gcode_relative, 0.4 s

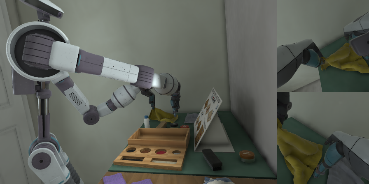R 858 198 52, 0 -2 -100, 65 76 -1, 84, tips 22 -13 152, 21 128 153, 9 55 93. L 698 281 113, 4 -3 -100, -61 -79 0, 0, tips 22 -63 151, 23 -84 154, 9 -56 79. Base. Camera 72 -1059 475, 36 92 -15, 92 -38 -13

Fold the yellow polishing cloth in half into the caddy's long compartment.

T1 G91 G1 X-2.2 Y0.1 Z0.0 A0.0 B0.0 C0.0 S80.5
T1 M100 (thumb) 0.3 2.6 1.0
T1 M100 (index) 0.1 -6.2 1.7
T2 G91 G1 X0.0 Y0.0 Z0.0 A0.0 B0.0 C-1.0 S0.2
